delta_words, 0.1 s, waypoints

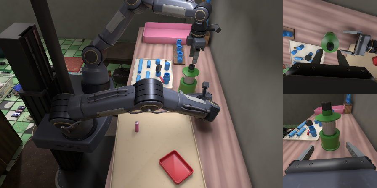R 263 695 757, -7 38 92, 100 0 8, 110. L 255 545 840, 0 100 0, 5 0 -100, 48. Base. Camera 1587, 0 68 73, 100 0 0

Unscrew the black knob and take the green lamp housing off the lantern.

R right 1 down 1 tipaway 0 L right 0 tipaway 0 B500500500
